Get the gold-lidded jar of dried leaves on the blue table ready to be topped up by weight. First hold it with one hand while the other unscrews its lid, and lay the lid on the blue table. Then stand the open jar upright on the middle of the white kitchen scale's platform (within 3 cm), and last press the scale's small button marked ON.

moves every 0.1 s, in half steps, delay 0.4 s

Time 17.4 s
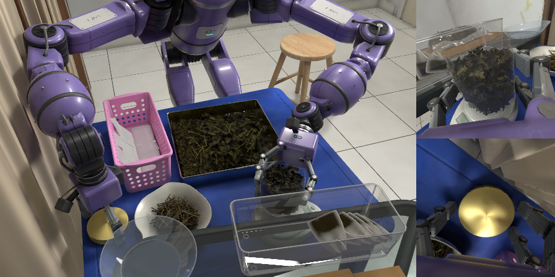C540 R434679390500600500438500578109e397599463 L536656392460514409408500540093e616621506

hold
hold
hold
hold
hold
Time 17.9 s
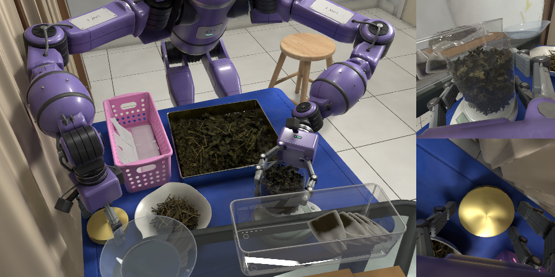C540 R434679390500600500438500578109e397599463 L536656392460514409408500540093e616621506

hold
hold
hold
hold
hold
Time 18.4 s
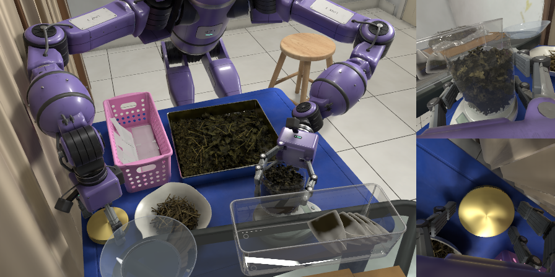C540 R434679390500600500438500578109e397599463 L536656392460514409408500540093e616621506

hold
hold
hold
hold
hold
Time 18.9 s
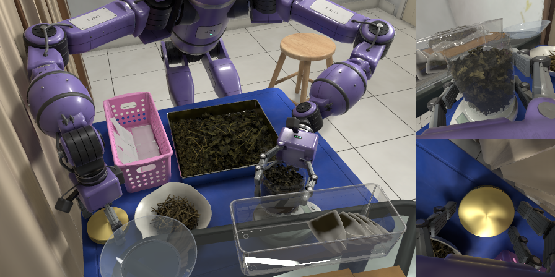C540 R434679390500600500438500578109e397599463 L536656392460514409408500540093e616621506

hold
hold
hold
R500486500 L500502500
R500466500 L500504500
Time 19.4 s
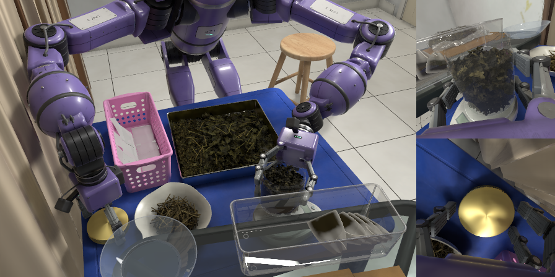C540 R434679390500600500438500578109e397599463 L536656392460514409408500540093e616621506

R500438498 L500510500
R500418500 L500516500
R500404502 L500520500
R499398506500500500512e495464509 L498520502
R496404517e488464517 L498520502
R491418531502500500518e483472524 L500516500
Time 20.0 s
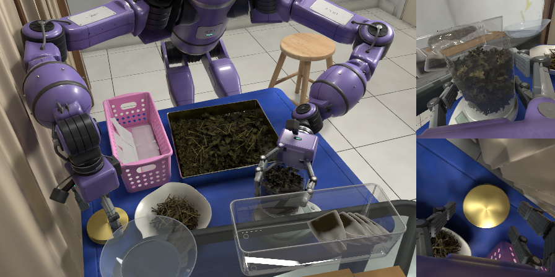C540 R434669389500600500438500579109e396597464 L536658392460514409408500540093e616622506

R489444531e482482520 L502512500
R491468525e486486518 L500508500500500500520
R497486512
R498498504
L500502500
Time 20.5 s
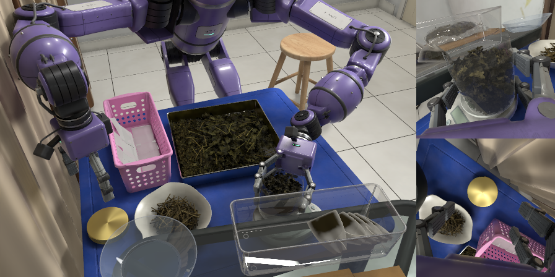C540 R433644394500600499438501579119e393588468 L536663392460514409408500540093e615627507

hold
L500500500
hold
hold
hold
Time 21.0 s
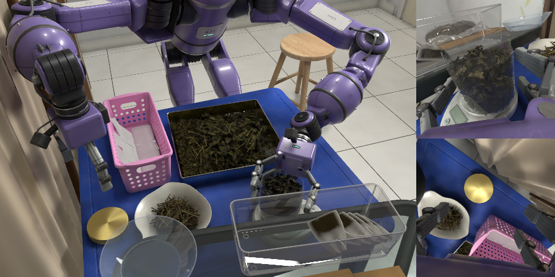C540 R432641397500600500438500579127e391586470 L536663392460514409408500540114e615628507

hold
L500490504
L503480508
L510470521
L518466538500500500494
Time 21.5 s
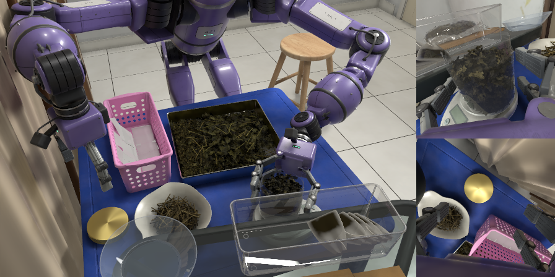C540 R432641397500600500438500578127e391586470 L536663392460514409408500540114e615628507

L527472557
L532484573500500500460
L535492583500500500460e542476568
L541494578500500500460e540472570
L557496556510496497460
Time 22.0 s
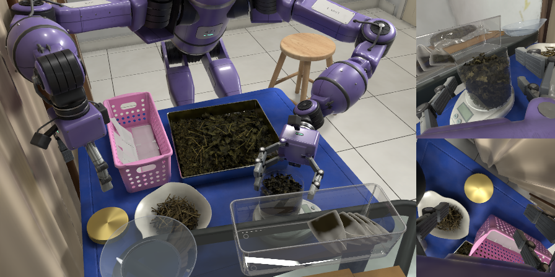C540 R432641397500600500438500578127e391586470 L538657399460514409408500540114e619622510

L571498526517492494460
L577500487521492494460
L572506460523492493462e496430486
L552510444519492494500e481420454
L530512442517492494500e466414433
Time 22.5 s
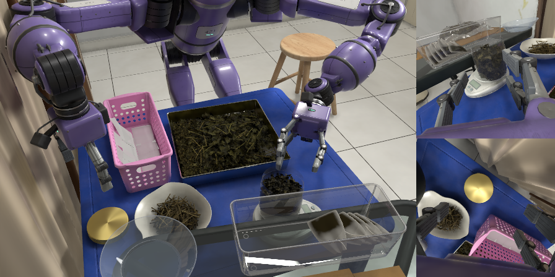C540 R432641397500600500438500578127e391586470 L551655417463519409407500538064e629613527

L514516446517492494500e455418425
L505516451515492492500e447424423
L495514458511494495500e446436432
L492510469510496497500e452450445
L493510475508496497500e461466458
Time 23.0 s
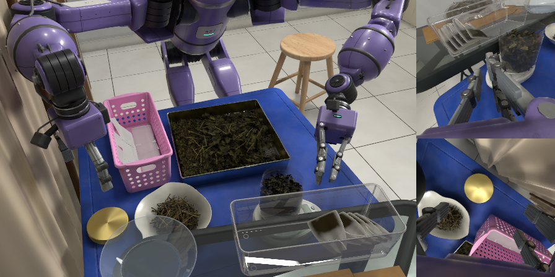C540 R432641397500600500438500578127e391586470 L565657405471537412405499531016e627594521

L493508477e468478467
L494510479504498498500e475490473
L494506481502500498500e482496480
L494506487e491502489
hold
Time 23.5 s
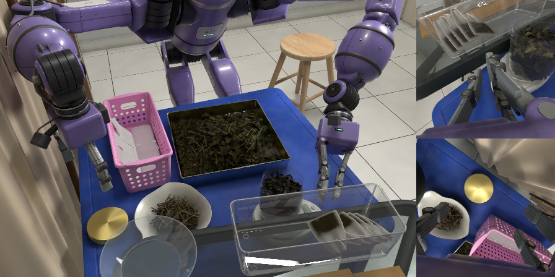C540 R432641397500600500438500578127e391586470 L564660396476546415404499527016e615580506

hold
L500500500
hold
L500506500
L500514500
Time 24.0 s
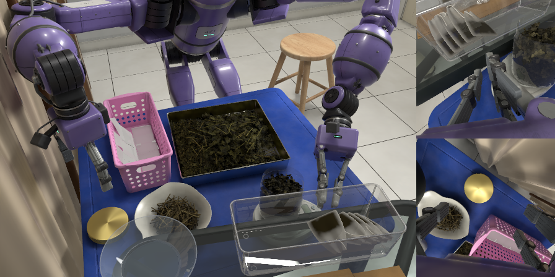C540 R432641397500600500438500578127e391586470 L563662392476547415404500527016e611579501

L500520500
L500520500
L500520500
L500516500
L500514500
hold
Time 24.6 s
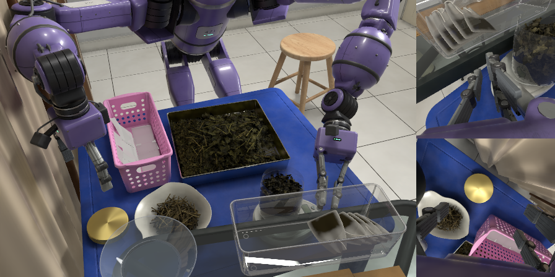C540 R432641397500600500438500578127e391586470 L563664392476547415404500527016e611581500

L500508500
L500496500
L502474504
L506446513500502500500
L514434531500506500540e517448540
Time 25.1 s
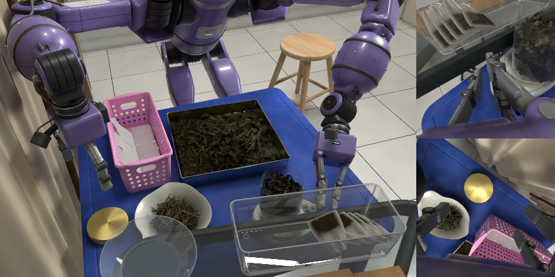C540 R432641397500600500438500578127e391586470 L563666392476546415404500527016e611584500

L524444554500512500540
L529456565500518500540
L534464567500518500540
L527470557500516500540
L517480542500512500540
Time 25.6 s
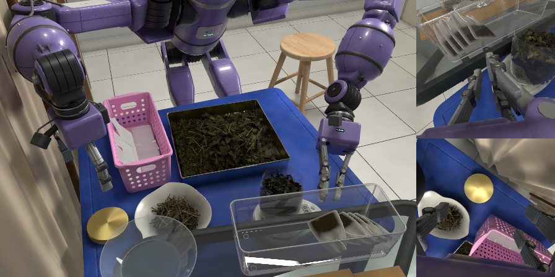C540 R432641397500600500438500578127e391586470 L565657396475547415404500529016e613576505

L511490523500508500540
L505496509500504500540
L500500502500500500540
L500500500500500500540
L500500500500500500525
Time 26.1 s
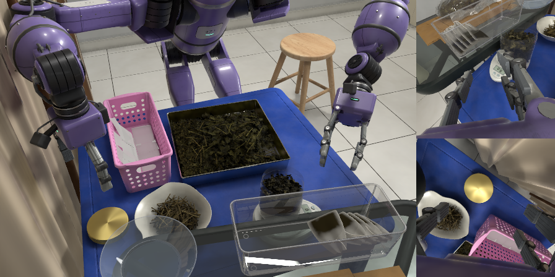C540 R432641397500600500438500578127e391586470 L572648411463547420409500542056e625575526

hold
hold
hold
hold
hold
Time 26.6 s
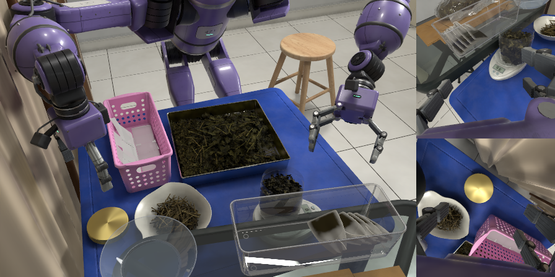C540 R432641397500600500438500578127e391586470 L573647413462547420410500543128e626575528

hold
hold
hold
hold
hold
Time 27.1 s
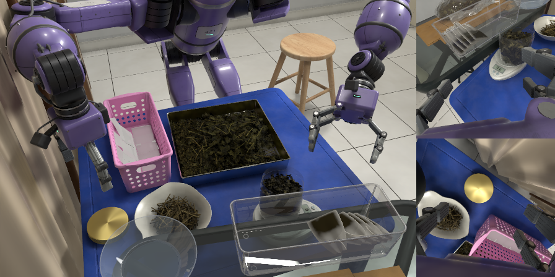C540 R432641397500600500438500578127e391586470 L572647412462547420410500543128e626575528

hold
hold
hold
hold
hold
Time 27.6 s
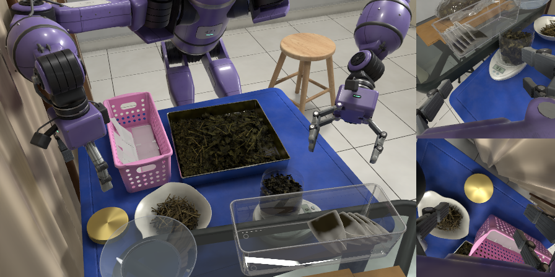C540 R432641397500600500438500578127e391586470 L572647412462547420410500543128e626575528

done
